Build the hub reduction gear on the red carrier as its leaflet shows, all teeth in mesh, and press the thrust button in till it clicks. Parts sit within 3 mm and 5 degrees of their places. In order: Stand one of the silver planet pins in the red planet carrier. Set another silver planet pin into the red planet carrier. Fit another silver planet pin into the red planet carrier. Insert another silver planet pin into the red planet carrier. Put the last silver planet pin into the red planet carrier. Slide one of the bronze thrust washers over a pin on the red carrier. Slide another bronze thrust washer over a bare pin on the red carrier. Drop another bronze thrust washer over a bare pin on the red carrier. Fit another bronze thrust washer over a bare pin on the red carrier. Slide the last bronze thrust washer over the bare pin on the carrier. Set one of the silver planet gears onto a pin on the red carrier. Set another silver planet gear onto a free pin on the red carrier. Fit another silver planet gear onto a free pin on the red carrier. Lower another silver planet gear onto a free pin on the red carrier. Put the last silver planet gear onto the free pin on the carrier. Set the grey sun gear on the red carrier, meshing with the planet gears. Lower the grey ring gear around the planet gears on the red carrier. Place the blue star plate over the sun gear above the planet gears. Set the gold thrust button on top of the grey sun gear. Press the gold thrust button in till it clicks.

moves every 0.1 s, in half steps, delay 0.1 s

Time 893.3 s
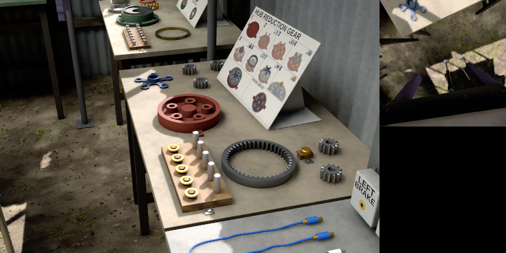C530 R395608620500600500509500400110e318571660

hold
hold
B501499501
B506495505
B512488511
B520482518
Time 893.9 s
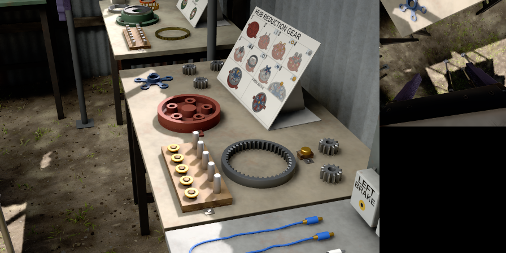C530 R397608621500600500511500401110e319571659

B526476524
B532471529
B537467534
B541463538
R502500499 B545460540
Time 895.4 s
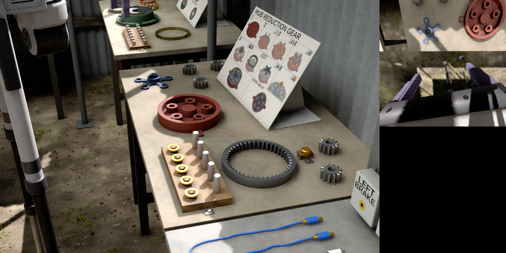C530 R440608626500600500546500411110e352571634

B515486514
B508492507
hold
hold
hold
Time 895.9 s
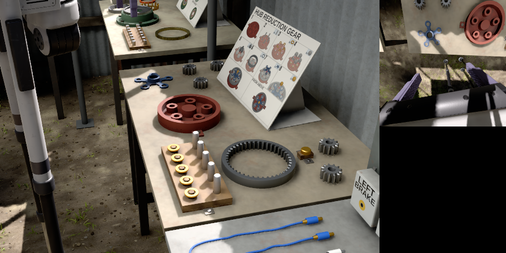C530 R444608627500600500549500413110e357571632

hold
hold
hold
hold
R509510486500500500497
R521522470500500500491
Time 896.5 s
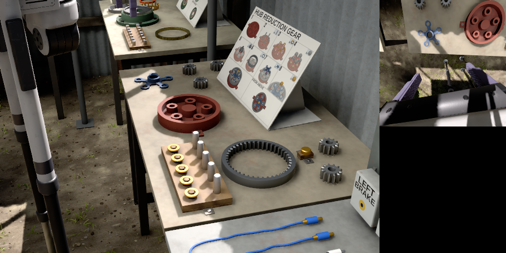C530 R444608626500600500549500413110e357571632

R537538447
R550552431500500500492
R556560418e576504541
R558560417500500500494e592514548
R559560416499500498500e606528551
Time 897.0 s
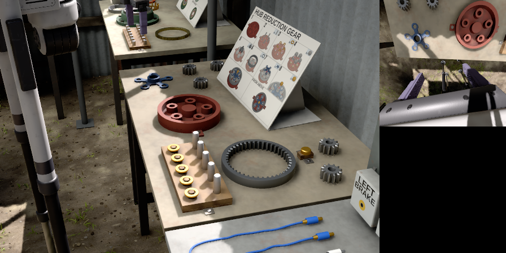C530 R455620611499600500549500413088e368569637

R559560414499500498493e612516539
R558558413e623520533
R557552411500500500493e631520528
R556546407
R554540403499500498493
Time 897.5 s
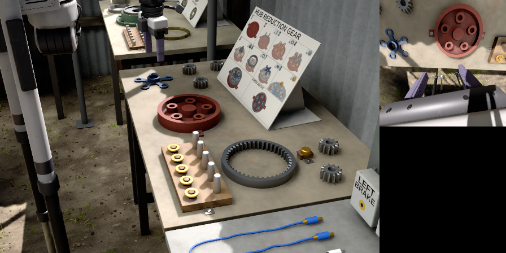C530 R470634589499600500549501413074e398574647

R553532400e643516487
R553524395499500498493e648522476
R551518394
R550510392500500500494
R547504391e626504437
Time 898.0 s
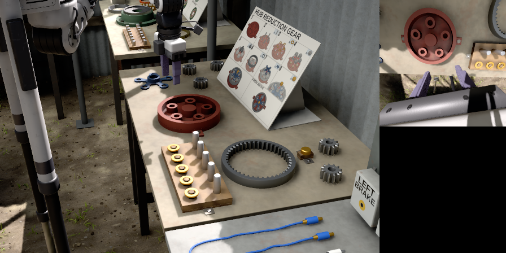C530 R485641561499600501549501413054e442575639

R545500390497502499495e620524433
R542502395e606518426
R541504402499500498496e590504424
R534506418
R524512437
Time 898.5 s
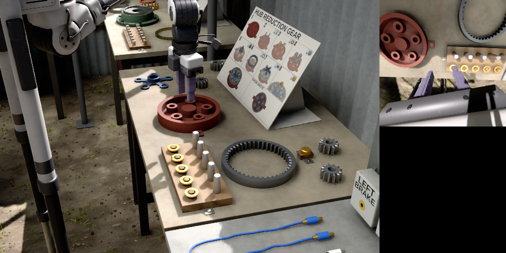C530 R495642537500600500549500413045e464577624

R515514462
R507514480
R503508492
hold
hold
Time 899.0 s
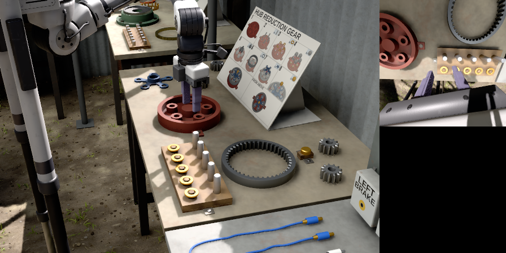C530 R498645529500600500549500413045e472578615

hold
R502514499
R506534498
R509562496
R514580497
R511580496
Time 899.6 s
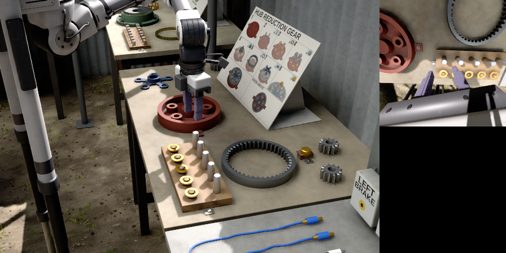C530 R499654529500600500549500413045e474581615

R507568497
R502554499
R500544500
R500530500
R500518500
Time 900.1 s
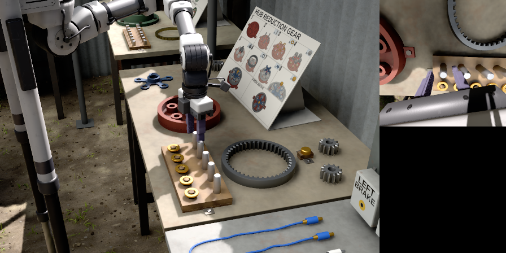C530 R500669529500600500549500413045e477590613

hold
hold
hold
R500500500500500500463
hold
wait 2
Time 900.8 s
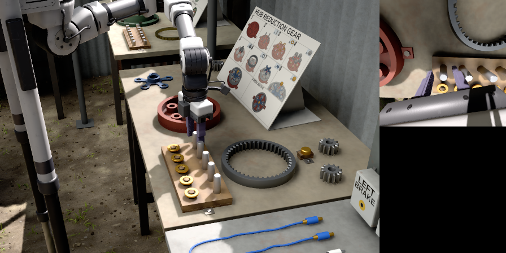C530 R500670529500600500549500413045e477591613

hold
hold
hold
hold
R500490500
R500472500
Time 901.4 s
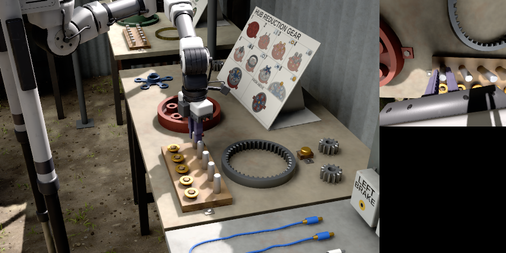C530 R500670529500600500549500413017e477591613

R500452511
R499436530
R496442560
R495462590
R495484612
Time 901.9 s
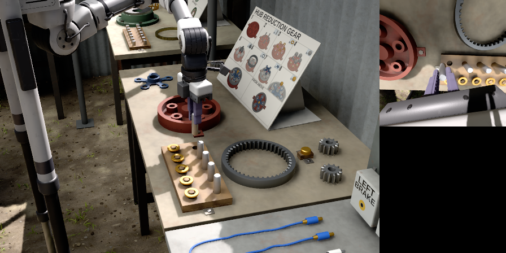C530 R500658537500600500549500413017e472585619

R496494620
R493498619
R493500619
R493500619
R494500621
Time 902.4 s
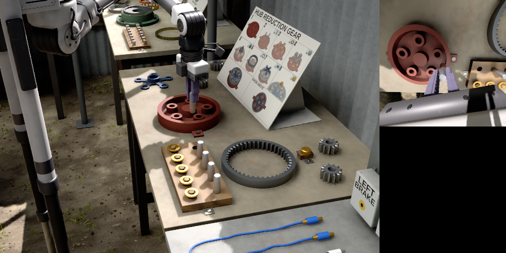C530 R498657567500600500549499413017e449584638

R495500614
R494502605
R497506589
R496510571
R497514546
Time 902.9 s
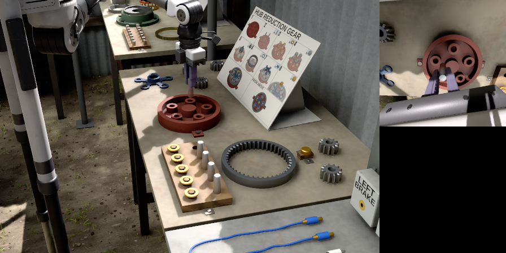C530 R497658593500600499549499413017e427586648

R500514526
R500510511
hold
R500502500
hold
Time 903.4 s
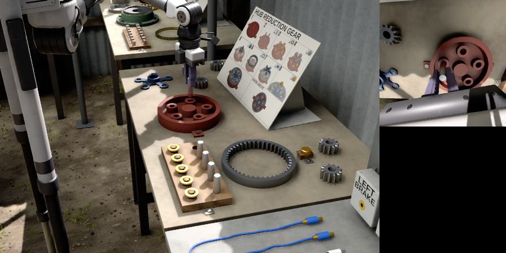C530 R496660598500600500549500413017e423588649

hold
R499510498501500502500
R498522494
R499532496
R501534497
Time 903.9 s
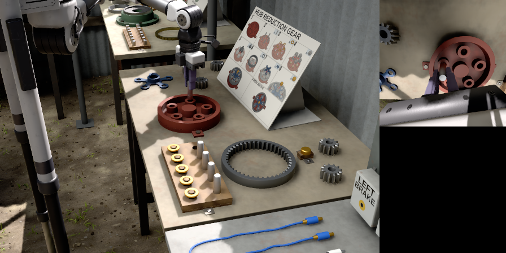C530 R496663598499600500549500413017e424589649

R500530500
R500522500
R500512500
hold
R500502500
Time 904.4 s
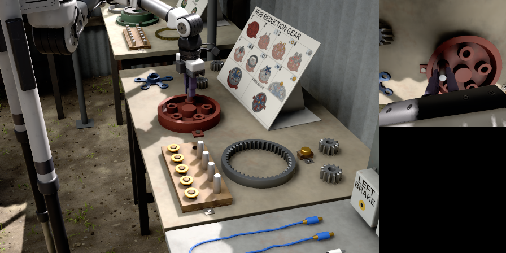C530 R496669598499600500549500413017e425592649

hold
R500502500500500500517
hold
R500498500
R500480500
R501460497
R500444485
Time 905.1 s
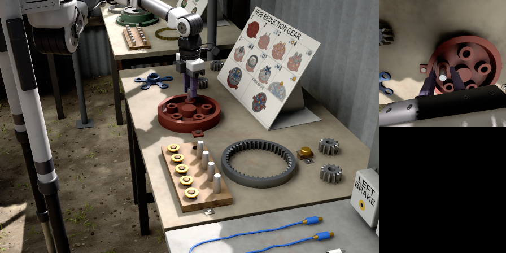C530 R496668598499600500549500413034e425591649

R502440467
R504454434
R507472405501500502503
R508488385
R511496380500500500505
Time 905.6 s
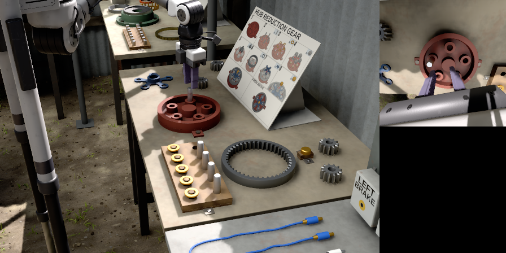C530 R497655582499600501549501413034e437584644

R509500380
R509500382
R509500382
R509500380497500499503
R509500380
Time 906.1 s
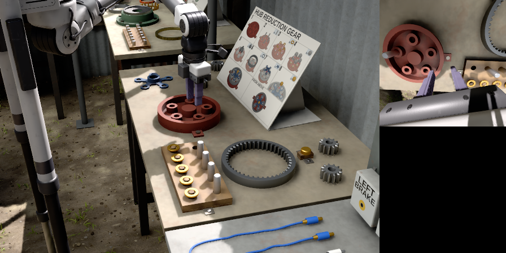C530 R500655555499600501549501413039e457582632

R509500382
R508502385
R509504391
R507506409
R506510429
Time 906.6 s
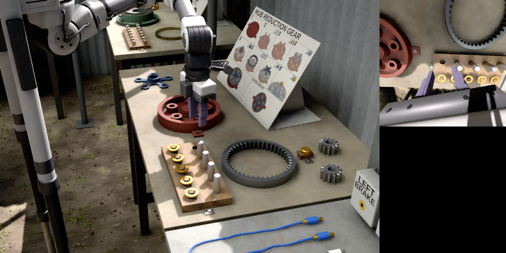C530 R502656526499600501549501413042e477583611

R505516457
R502516478
R502510493
hold
hold
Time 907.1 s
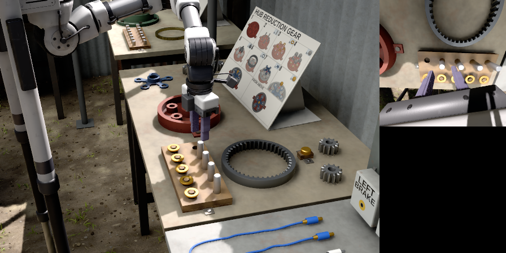C530 R503659515499600500549500413042e483585601

hold
R501512504
R502528506
R502544506
R501550502
R500542500
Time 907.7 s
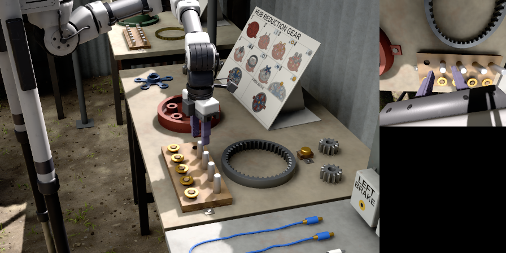C530 R503664516499600500549500413042e483587602

R500526500
R501512502
R500504500
hold
R500500500499500498466
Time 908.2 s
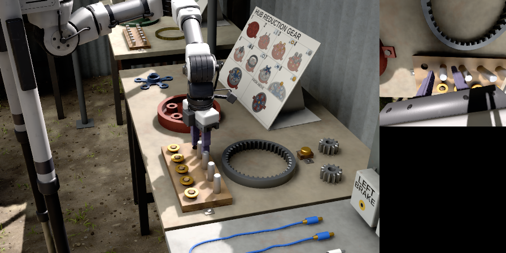C530 R503670516500600500549500413042e484590601

hold
R500500500500500500500
hold
hold
hold
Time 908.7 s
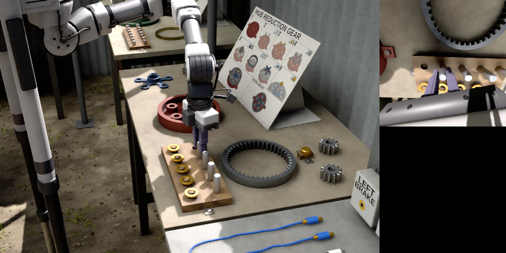C530 R503670516500600500549500413017e484590601

R500496500
R500480500
R500462504
R493444520
R487438544
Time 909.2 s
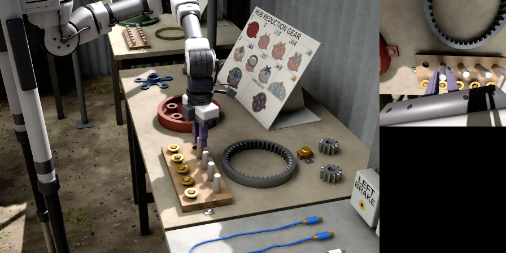C530 R503665516500600500549500413017e484588602

R478452575
R470474598
R467490612
R466498615
R466500615
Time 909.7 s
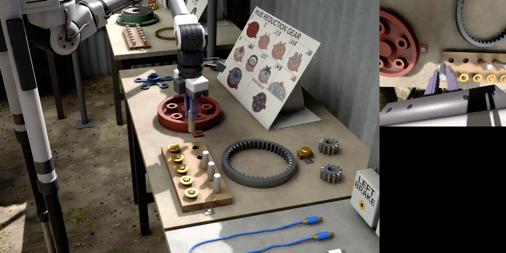C530 R497657538500600500549499413017e470582620

R463500613
R463500613
R465500613
R468500614
R467502612
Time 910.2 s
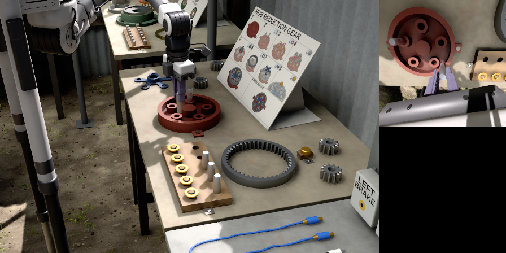C530 R487657567500600499549499413017e443582641

R470506598
R476510580
R485514553
R492516529
R497512510
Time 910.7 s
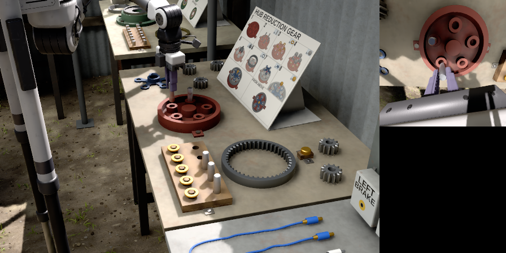C530 R481659587500600499549499413017e418584649

hold
R500500500
hold
R500500500
R500510500
R500522500
R500530500
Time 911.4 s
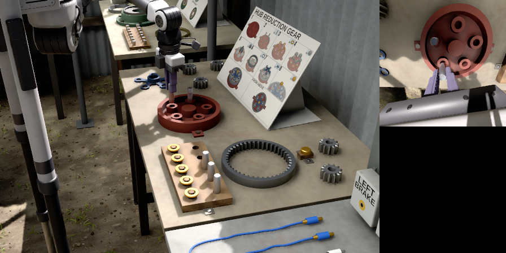C530 R481662588500600500549500413017e417586650

R500534500
R500528500
R500522500
R500510500503500501500
hold
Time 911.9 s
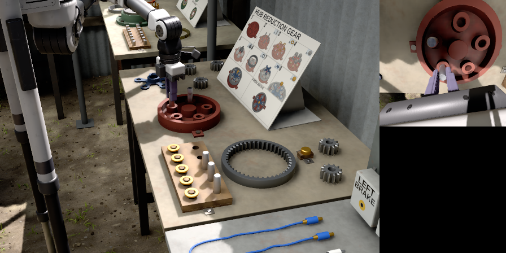C530 R481669588500600500549499413017e419589650

hold
hold
R500500500
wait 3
R500500500500500500517
hold
hold
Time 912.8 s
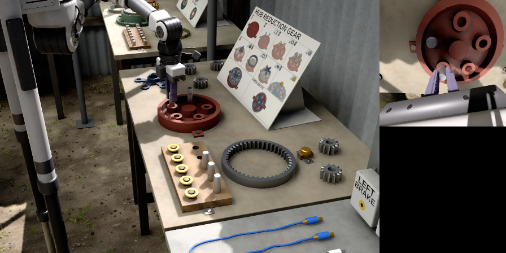C530 R481669588500600501549501413017e420589650

hold
hold
hold
R500494500
R500478500
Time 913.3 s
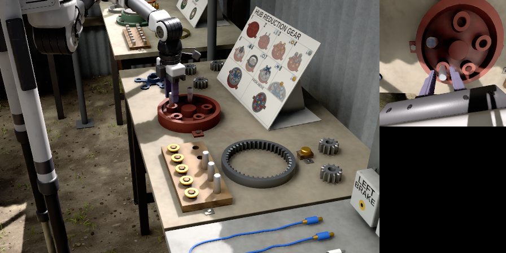C530 R481669588500600501549501413034e420589650

R500460496
R504444483
R512444461
R523460427
R529478400500500500503
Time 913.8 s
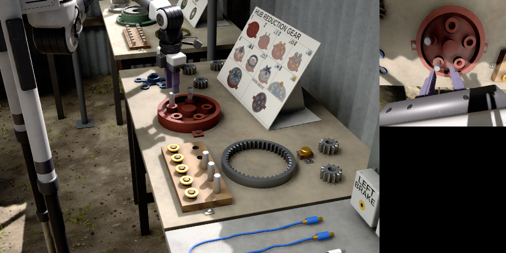C530 R483657580500600501549501413034e426582647

R532492386
R534498384498500501505
R534500385
R532500386
R532500386
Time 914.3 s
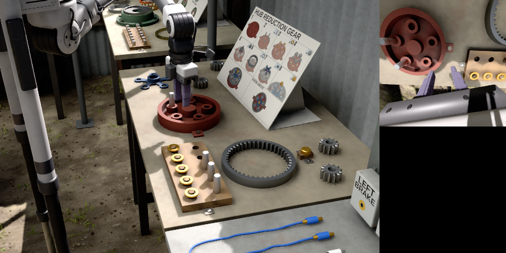C530 R492656551499600500549501413039e456581632

R534500385
R534500385
R532500386499500498503
R532500386
R532500391497500499504
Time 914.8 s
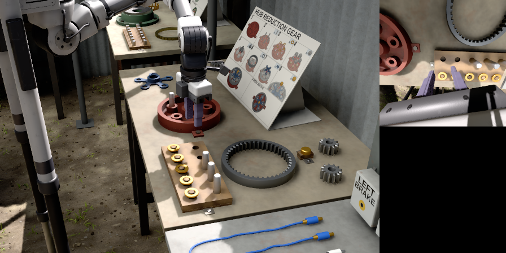C530 R500656525499600501549501413039e475581613

R528502407
R521506427497500499503
R515510447
R511514461
R506514478
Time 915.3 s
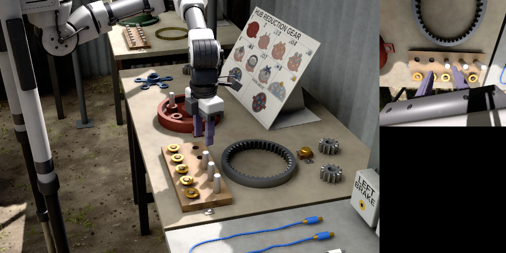C530 R506657505500600500549500413044e486584593

R503512492
R501506497
hold
hold
hold
R501512502502500499500
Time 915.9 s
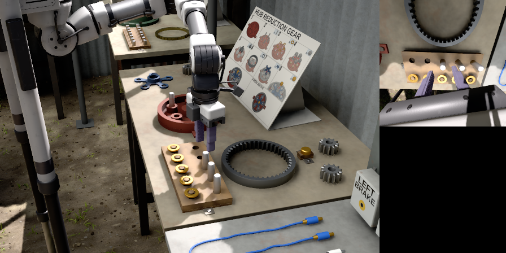C530 R506659503500600499549499413044e488585590

R503528501
R502544499
R502548499
R500540500
R501526502
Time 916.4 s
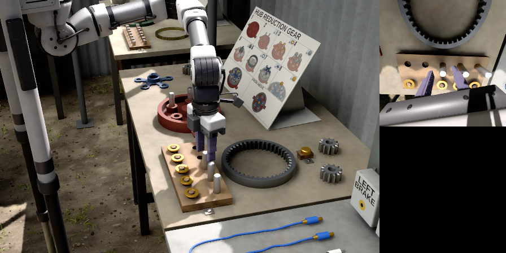C530 R507668503500600500549500413044e489589589

R500512500
hold
hold
R500500500500500500464
hold
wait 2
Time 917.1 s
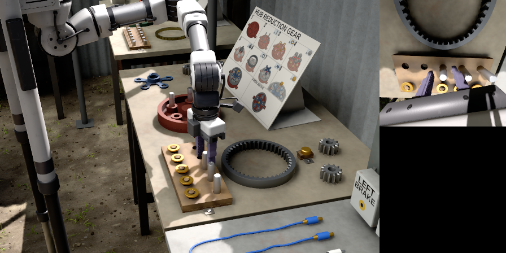C530 R507670503500600500549500413044e489591589

hold
hold
hold
hold
R500496500
R500480500
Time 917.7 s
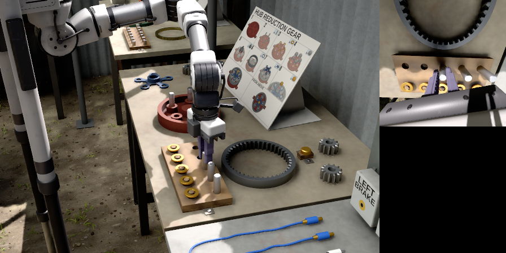C530 R507670503500600500549500413017e489591589

R500462504
R500444522
R501438545
R505452578
R504474604
